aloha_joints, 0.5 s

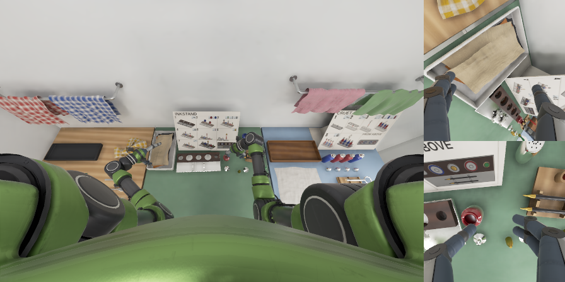R joints 0 -3 93 40 -90 90, 441 -151 77, 0 0 -100, 0 -100 0, 62, tips 0 -40 145, 12 39 146, -12 39 146. L joints 51 -7 93 74 -87 83, 435 369 127, 47 -31 -83, 64 -53 56, 126, tips 0 75 145, 12 -74 147, -12 -74 147. Torso joints 773. Base. Head 0 63. Camera 96 1 959, 46 0 -89, 0 -100 0
[0.896, -0.129, 1.617, 1.298, -1.523, 1.450, 1.00, 0.000, 0.075, 0.145, 0.012, -0.074, 0.147, -0.012, -0.074, 0.147, 0.002, -0.055, 1.625, 0.695, -1.570, 1.569, 0.49, 0.000, -0.040, 0.145, 0.012, 0.039, 0.146, -0.012, 0.039, 0.146, 0.773, 0.000, 0.000, 0.000, 0.002, 1.093]

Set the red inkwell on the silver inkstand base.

[0.896, -0.128, 1.616, 1.298, -1.523, 1.450, 1.00, 0.000, 0.075, 0.145, 0.012, -0.073, 0.146, -0.012, -0.074, 0.147, -0.054, -0.044, 1.603, 0.695, -1.531, 1.598, 0.40, 0.000, -0.032, 0.144, 0.012, 0.033, 0.146, -0.012, 0.033, 0.146, 0.773, 0.000, 0.000, 0.000, 0.002, 1.093]
